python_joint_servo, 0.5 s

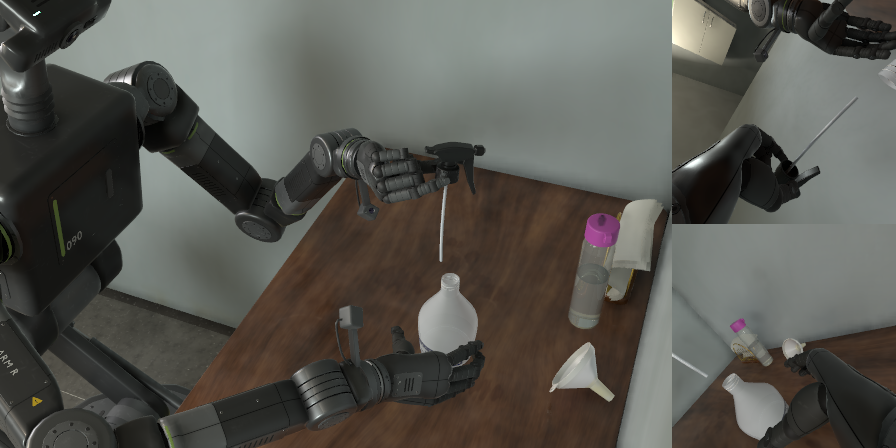R joints 81 26 -85 78 -83 13 -127, 632 66 110, -9 92 -39, 100 10 -1, 96, tips 15 -12 123, 21 106 124, 4 106 125, -13 107 122, -28 104 102. L joints 35 19 -6 120 46 -32 -105, 598 173 323, 94 13 32, -9 99 -13, 15, tips 15 -27 124, 15 -69 125, 6 -45 63, -10 -42 56, -22 -41 51. Torso joints 187. Camera 864 -711 990, -34 69 -63, 91 41 -4
right.servo_j([1.411, 0.460, -1.485, 1.354, -1.452, 0.221, -2.217])
right.gripper.move(0.096)
right.move_thumb(0.015, -0.012, 0.123)
right.move_index(0.021, 0.106, 0.124)
right.move_middle(0.004, 0.106, 0.125)
right.move_ring(-0.013, 0.107, 0.122)
right.move_little(-0.028, 0.104, 0.102)
left.servo_j([0.609, 0.323, -0.111, 2.102, 0.808, -0.556, -1.830])
left.gripper.move(0.015)
left.move_thumb(0.015, -0.027, 0.124)
left.move_index(0.015, -0.069, 0.125)
left.move_middle(0.006, -0.045, 0.063)
left.move_ring(-0.010, -0.042, 0.056)
left.move_little(-0.022, -0.041, 0.051)
torso.move(0.187)

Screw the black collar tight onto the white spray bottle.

right.servo_j([1.365, 0.426, -1.456, 1.317, -1.425, 0.220, -2.297])
left.servo_j([0.689, 0.234, -0.192, 2.097, 0.540, -0.738, -1.866])
left.gripper.move(0.000)
left.move_thumb(0.016, -0.042, 0.120)
left.move_index(0.017, -0.054, 0.122)
left.move_ring(-0.011, -0.043, 0.056)
left.move_little(-0.021, -0.041, 0.051)
